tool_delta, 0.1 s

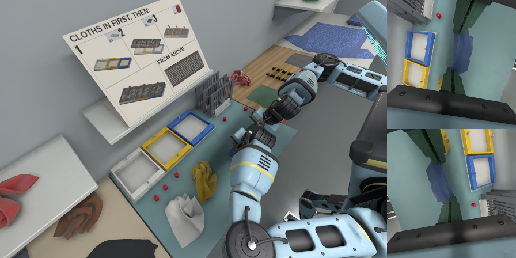R 198 638 511, -51 84 19, -62 -51 59, 3. L 133 639 437, -20 84 50, 63 50 -60, 3. Base. Camera 821, -7 76 65, 100 9 0

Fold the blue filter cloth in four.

R498503497487499498499 L502498498513499503497 B500500500
